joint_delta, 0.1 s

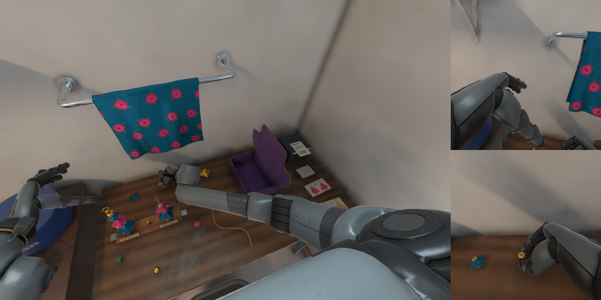R joints 31 11 -57 67 12 -34 93, 602 97 804, -1 66 -75, 97 -18 -17, 4, tips 16 31 123, 25 60 125, 6 44 70, -13 40 62. L joints -29 43 -3 139 5 -31 82, 490 267 1076, 57 -54 -62, -81 -48 -32, 96, tips 17 13 122, 29 -106 123, 6 -107 125, -18 -107 121. Torso joints 740. Base. Camera 124 -26 1493, 62 -22 -75, -33 -94 0

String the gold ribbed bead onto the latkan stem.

R484531508582502453499496t501505499i500495499m500500498r500500500 L500500500500499500500500i500500500m500500500r500500500 B500500500
